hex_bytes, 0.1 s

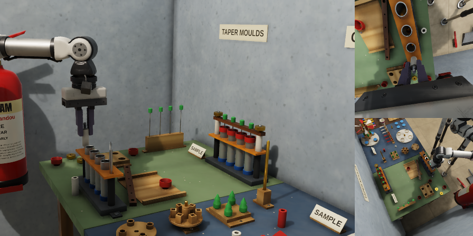R -246 286 1039, 0 100 0, -87 0 -50, 16. Base. Camera 1237, 1 23 97, 100 -3 0

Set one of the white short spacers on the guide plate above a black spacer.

8027FF811800800800ECA800800800
